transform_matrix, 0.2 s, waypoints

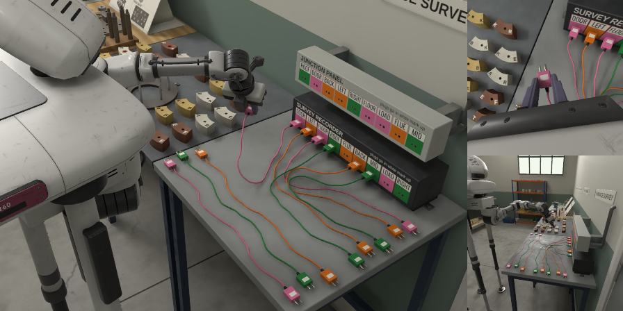R 781 142 148, 45 22 -87, 43 -90 0, 24. Base. Camera -122 -757 941, 54 58 -60, 73 -68 0
matrix: 0.785 0.427 0.448 0.781 0.368 -0.904 0.216 0.142 0.498 -0.004 -0.867 0.148; gripper: 0.024
base: 0.000 0.000 0.000

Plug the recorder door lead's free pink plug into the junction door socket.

matrix: 0.830 0.282 0.481 0.807 0.246 -0.959 0.139 0.119 0.501 0.003 -0.866 0.171; gripper: 0.000
base: 0.000 -0.001 0.000
